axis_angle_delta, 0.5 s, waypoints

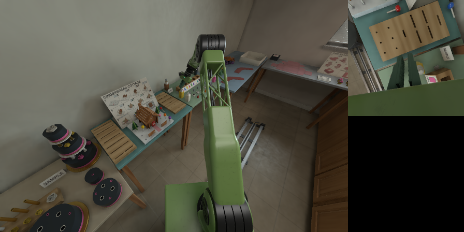R 1008 64 1009, -16 46 -87, 81 57 15, 11. Base. Camera 21 189 1632, 70 -5 -71, -7 -100 0

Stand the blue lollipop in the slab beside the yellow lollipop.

position: 7.4 17.5 -6.4; rotation: -0.27 -0.96 0.11 29.0
base: 0.0 0.0 0.0
